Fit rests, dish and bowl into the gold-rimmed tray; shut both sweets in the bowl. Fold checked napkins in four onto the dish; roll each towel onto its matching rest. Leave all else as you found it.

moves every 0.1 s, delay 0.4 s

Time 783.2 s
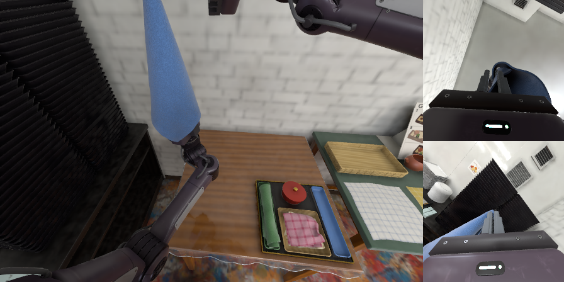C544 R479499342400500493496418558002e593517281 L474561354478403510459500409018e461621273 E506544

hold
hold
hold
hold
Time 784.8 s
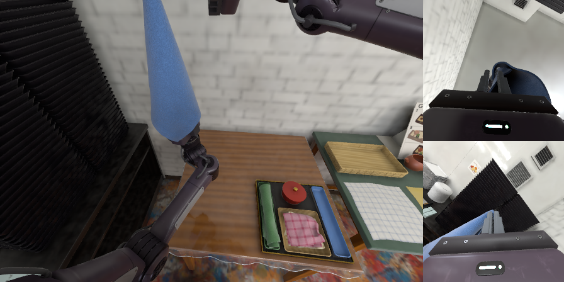C544 R479499342400500493496418558002e593517281 L474561354478403510459500409018e461621273 E506544

hold
hold
hold
hold
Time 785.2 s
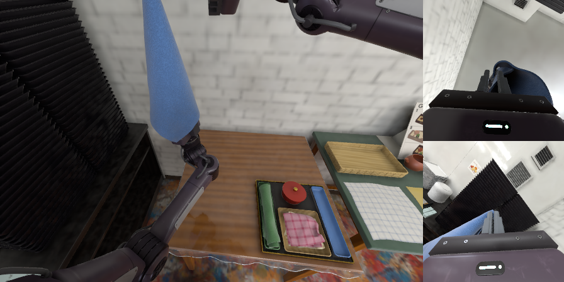C544 R479499342400500493496418558002e593517281 L474561354478403510459500409018e461621273 E506544

L500496499
L499493500
L499490500
L500488500
L500487500
L500487499
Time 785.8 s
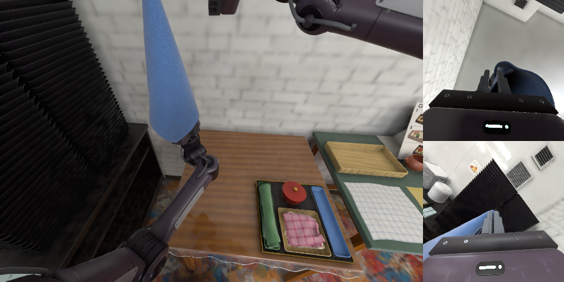C544 R479499342400500493496418558002e593517281 L474560354478403510459500409018e461621273 E506544

L500489498
L500492498
hold
hold
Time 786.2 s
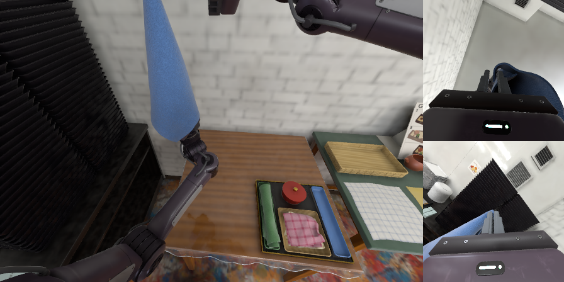C544 R479499342400500493496418558002e593517281 L474556355477403510459500409018e459620275 E506544

R500500499
hold
hold
hold
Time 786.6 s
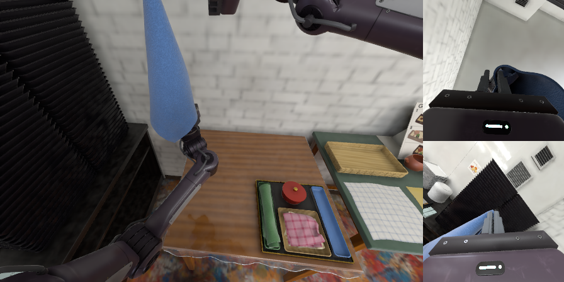C544 R479499342400500493496418558002e593517281 L475552355478403510459500409018e457620276 E506544

hold
hold
hold
hold
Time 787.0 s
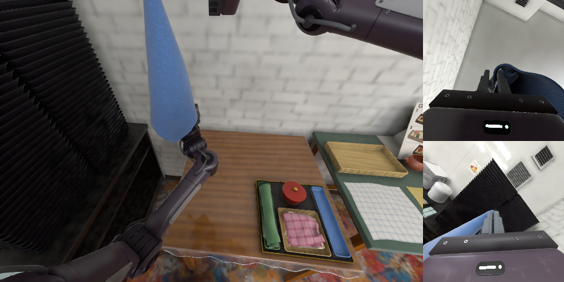C544 R479499342400500493496418558002e593517281 L475552355478403510459500409018e457620276 E506544

hold
hold
hold
hold
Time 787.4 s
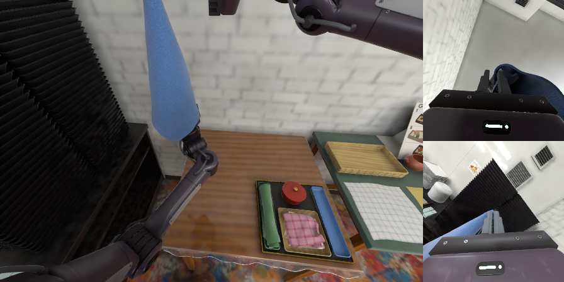C544 R479499342400500493496418558002e593517281 L475552355478403510459500409018e457620276 E506544

hold
hold
hold
hold
hold
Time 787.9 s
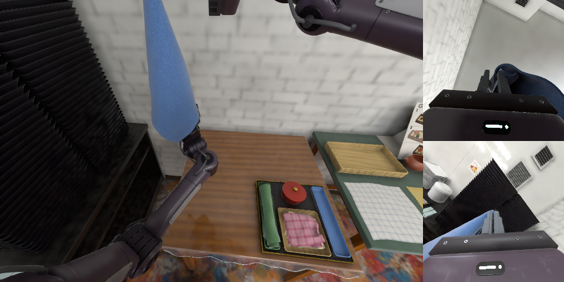C544 R479499342400500493496418558002e593517281 L475552355478403510459500409018e457620276 E506544

hold
hold
hold
hold
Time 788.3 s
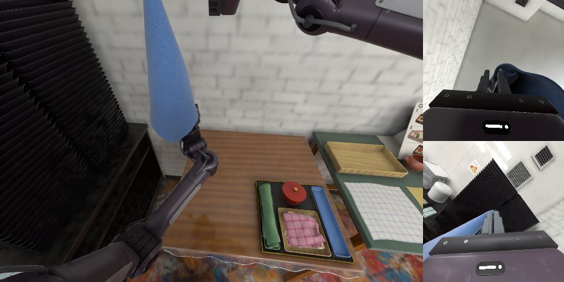C544 R479499342400500493496418558002e593517281 L475552355478403510459500409018e457620276 E506544

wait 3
L501497498
L503495497
L504493496
L506493495
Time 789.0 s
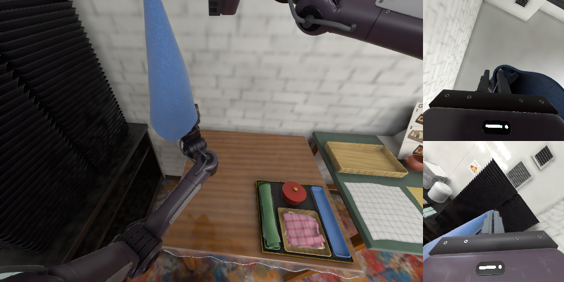C544 R479499342400500493496418558002e593517281 L475552355478403510459500409018e457620276 E506544

L507493495
L507493495
L506495495
L504497496
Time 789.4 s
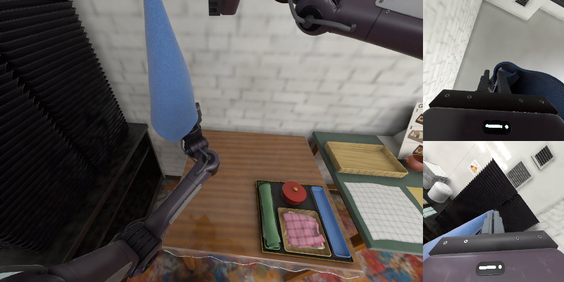C544 R479499342400500493496418558002e593517281 L476551354477403510459500409018e456620276 E506544

L502498497
hold
hold
L499499499
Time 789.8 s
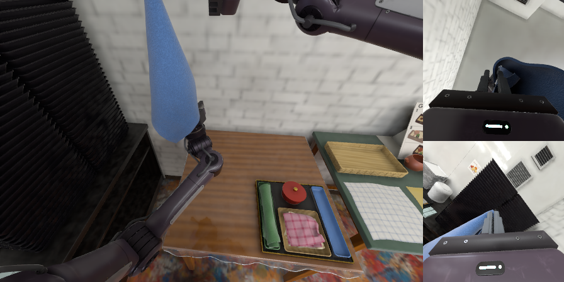C544 R479499342400500493496418558002e593517281 L479549353477403510459500409018e456619277 E506544

hold
hold
hold
hold
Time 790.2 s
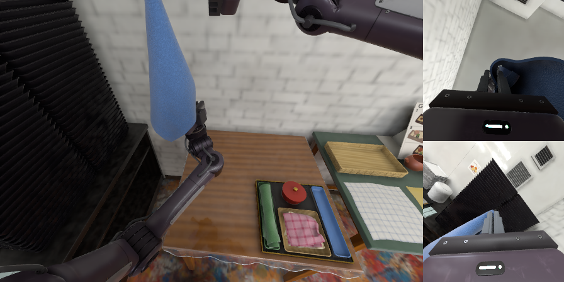C544 R479499342400500493496418558002e593517281 L480548353477403510459500409018e457619277 E506544

hold
hold
hold
hold
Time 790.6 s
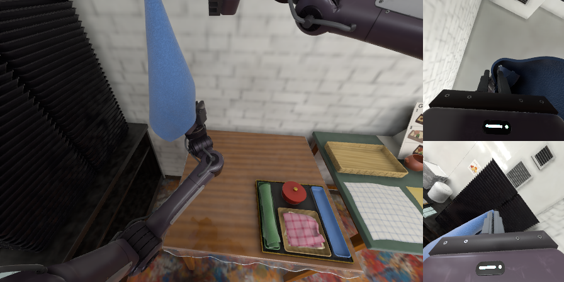C544 R479499342400500493496418558002e593517281 L480548353478403510459500409018e457619277 E506544

hold
hold
hold
hold
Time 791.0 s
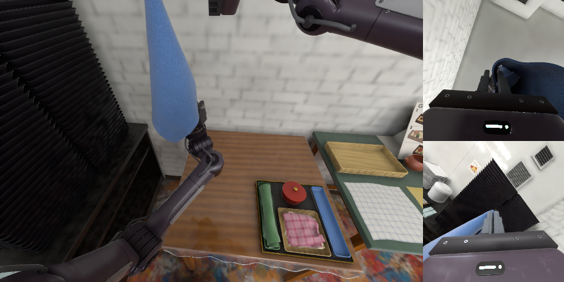C544 R479499342400500493496418558002e593517281 L480548353478403510459500409018e457619277 E506544

L500498500500500500494
L501498502
L501498503
L501498502
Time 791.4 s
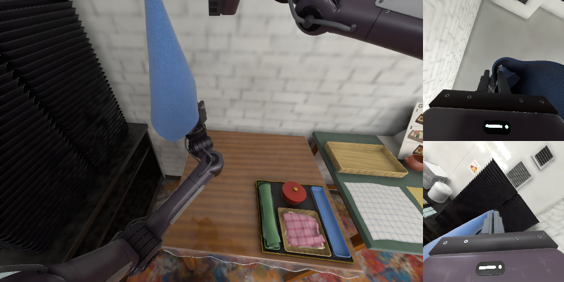C544 R479499342400500493496418558002e593517281 L480548353478403510459500409018e457619277 E506544

L500498501
hold
R499499498
hold
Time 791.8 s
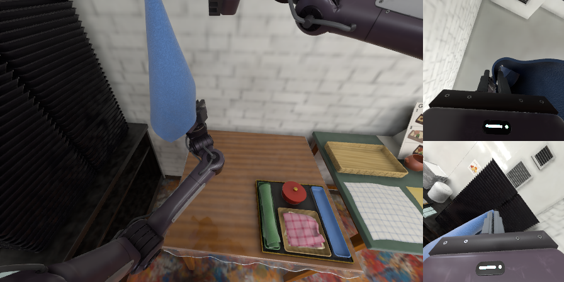C544 R479499342400500493496418558002e593517281 L480548354478403510459500409013e458619278 E506544

hold
hold
hold
hold
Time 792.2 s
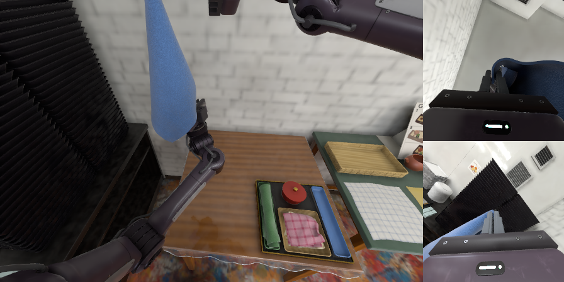C544 R479499342400500493496418558002e593517281 L480548355478403510459500409012e458618278 E506544

hold
hold
hold
hold
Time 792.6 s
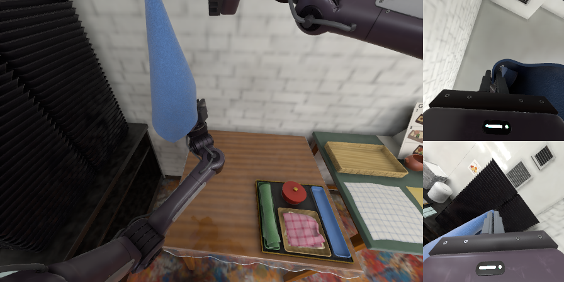C544 R479499342400500493496418558002e593517281 L480548355478403510459500409012e458618278 E506544

hold
hold
hold
hold
L501500497
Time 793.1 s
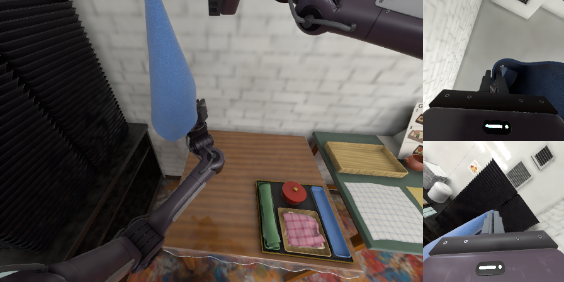C544 R479499342400500493496418558002e593517281 L480548355478403510459500409012e458618278 E506544

L503500496
L504500495
L505500495
L504501496
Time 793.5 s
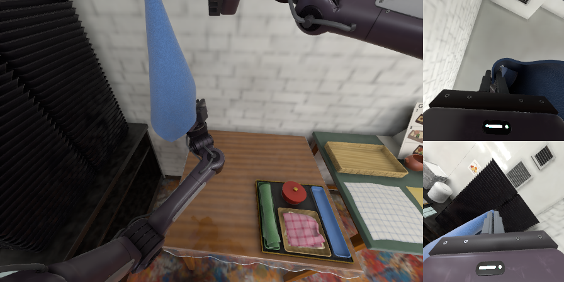C544 R479499342400500493496418558002e593517281 L481548354478403510459500409012e458618278 E506544

L502501496
hold
L500499498
hold
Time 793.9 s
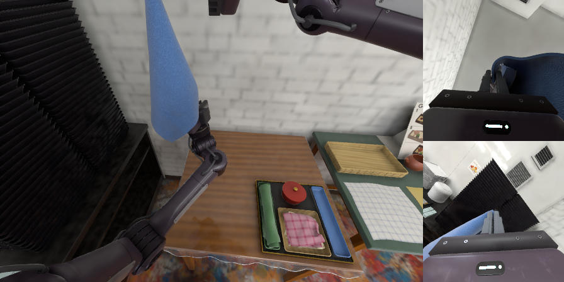C544 R479499342400500493496418558002e593517281 L483548353478403510459500409012e459619278 E506544

hold
hold
hold
hold
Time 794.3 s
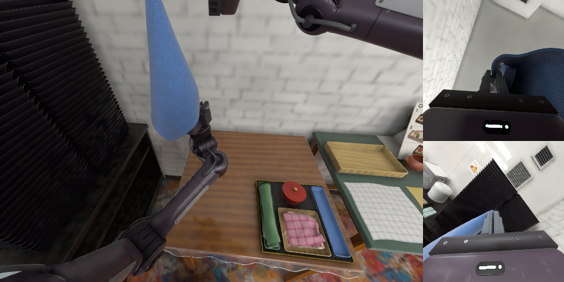C544 R479499342400500493496418558002e593517281 L483549353478403510459500409012e459619277 E506544

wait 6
L499498495500500500503
L500498492
L502499492
L504498494
L503498496
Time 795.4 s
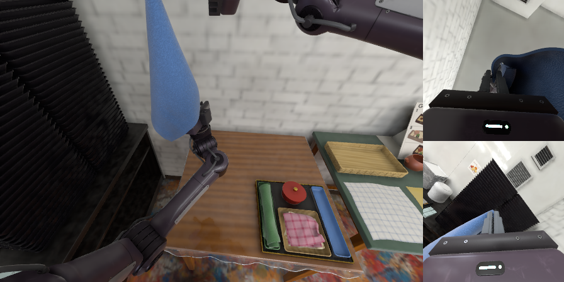C544 R479499342400500493496418558002e593517281 L483549353478403510459500409012e459619277 E506544

hold
hold
hold
hold
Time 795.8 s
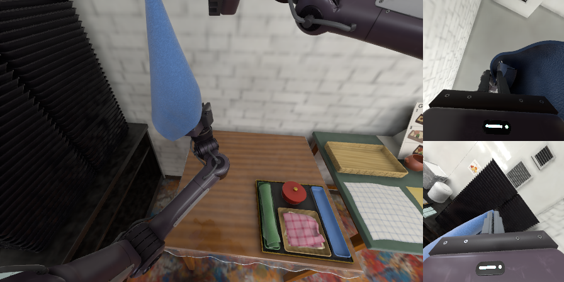C544 R479499342400500493496418558002e593517281 L485548350478403510459500409015e458619276 E506544

hold
hold
hold
hold
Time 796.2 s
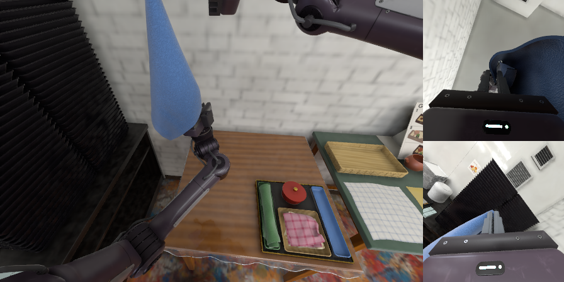C544 R479499342400500493496418558002e593517281 L485548350478403510459500409015e458619276 E506544

hold
hold
hold
hold
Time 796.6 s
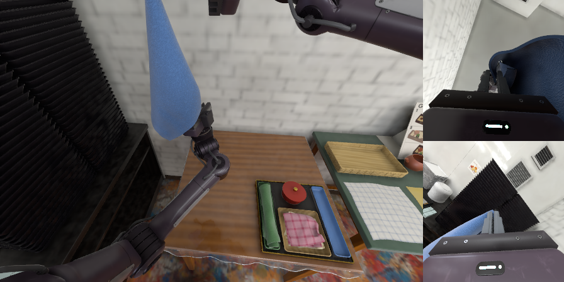C544 R479499342400500493496418558002e593517281 L485548350478403510459500409015e458619276 E506544

hold
hold
hold
L499499499500500500495
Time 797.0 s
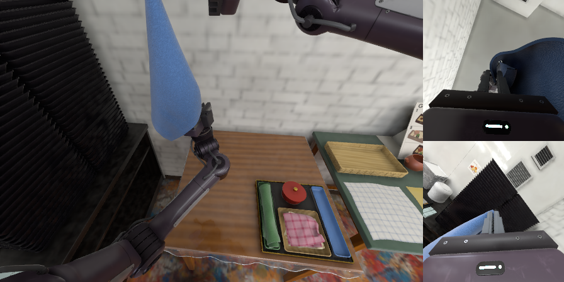C544 R479499342400500493496418558002e593517281 L485548350478403510459500409015e458619276 E506544

L500499499
L501499498501500500495
L501499498501500500504
L500499499500500500504
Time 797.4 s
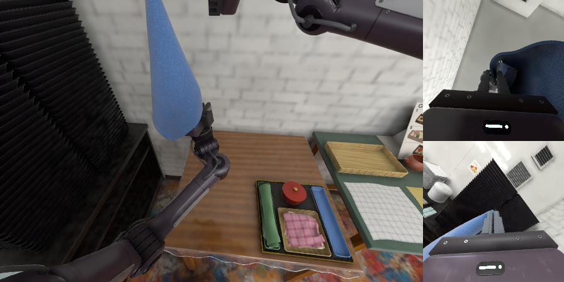C544 R479499342400500493496418558002e593517281 L485548350478403510459500409015e458619276 E506544

L499499499500500500504
hold
hold
hold
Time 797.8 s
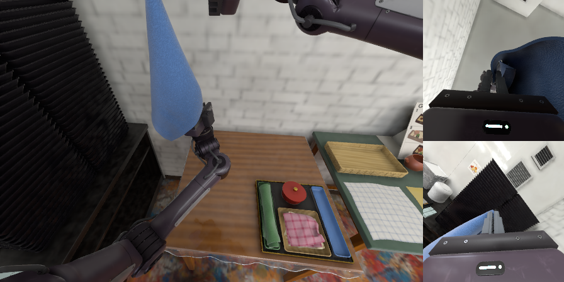C544 R479499342400500493496418558002e593517281 L485548350478403509459500409010e459619276 E506544

hold
hold
L499499498500500500504
hold
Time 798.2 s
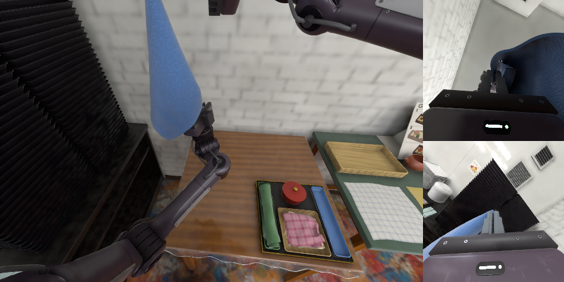C544 R479499342400500493496418558002e593517281 L485548350478403509459500409010e459619277 E506544

L500499498500500500504
hold
L499499499
hold
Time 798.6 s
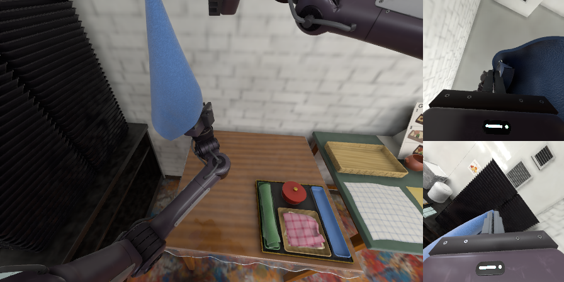C544 R479499342400500493496418558002e593517281 L485548350478403510459500409003e459619276 E506544

hold
hold
hold
hold
hold
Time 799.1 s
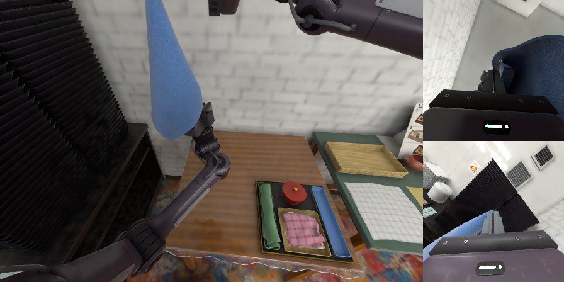C544 R479499342400500493496418558002e593517281 L485548350478403510459500409003e459619277 E506544

hold
L499499498500499500500
R501500497 L499499499500496502500
R503502496501500499500e501497498 L498499500501493504500e500499501
R505504495501501498500 L497500501501490505500
R506505493501501498500 L497500501501487506500
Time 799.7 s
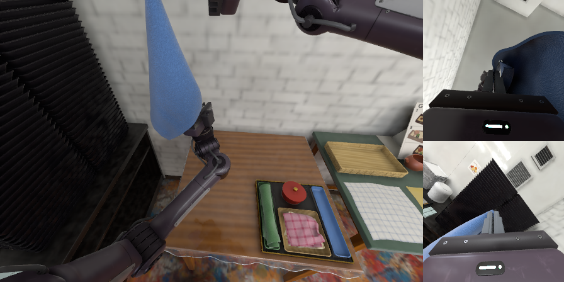C544 R479499342400500493496418558002e593517281 L485548350478403510459500409003e459619277 E506544

R507505493501501498500 L497500501501486507500
R507504494 L497500501501486507500
R506505494501500498500 L497500501502486507500e492499505
R506505494502501498500 L497500501502486507500
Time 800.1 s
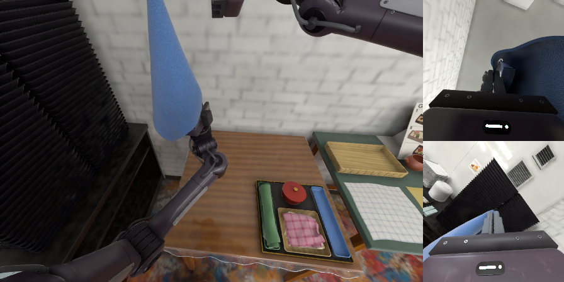C544 R480500341400501493495418557002e594516279 L485549351482402507469499405003e458619277 E506544

R507505494502501498500 L497500501501485507500
R507504493501500498500 L496499501501485507500
R508505493501500498500 L496500501501486507500
R508506494501501498500 L497501501502486507500
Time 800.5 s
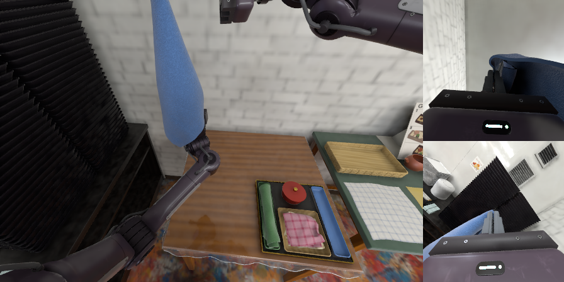C544 R484503339400503494494417556002e597515276 L484549352491400502490499401003e453618280 E506544

R510507495501501497500 L497502499503487508500e487497502
R511508495501501497500 L497502498504488509500
R512509495502501497500 L495502497504487509500
R512509494502500497500 L496502498504487509500
